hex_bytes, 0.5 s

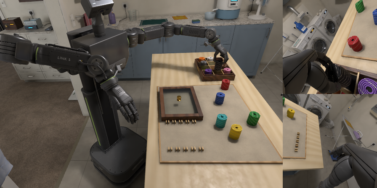R -85 453 511, 0 100 0, 75 0 -66, 81, tips 13 -10 103, 18 89 104, 3 90 105, -11 90 102, -24 88 86. L 500 592 1149, 0 100 0, -77 0 63, 44, tips 13 -11 104, 20 -68 105, 6 -66 105, -9 -35 47, -18 -35 43. Base. Camera 723, -4 59 81, 100 7 0

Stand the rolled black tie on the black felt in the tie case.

8008008008008008000008008008008008008008008008008008008008008008007EE7FCA77800800800A3B800800800800800800800800800800800800800800800800800800
